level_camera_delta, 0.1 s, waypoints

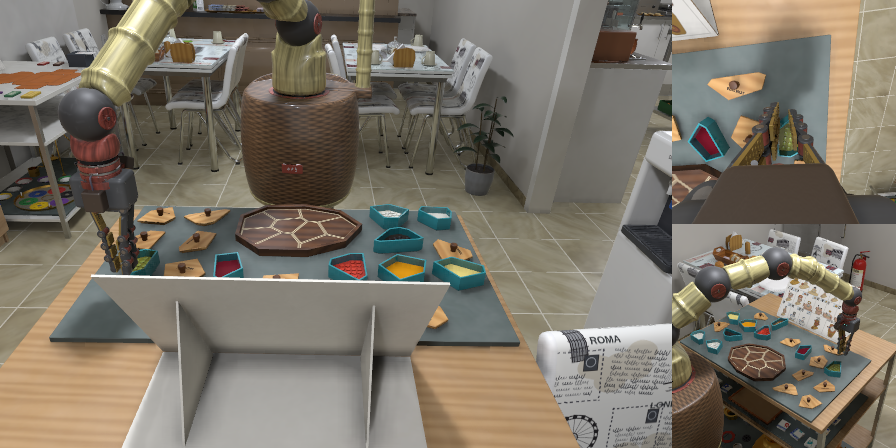R -383 507 751, 0 100 1, -100 0 5, 15. Base. Camera 599, 1 48 87, 100 -3 0

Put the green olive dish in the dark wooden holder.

R510500520500500500500 B501500500
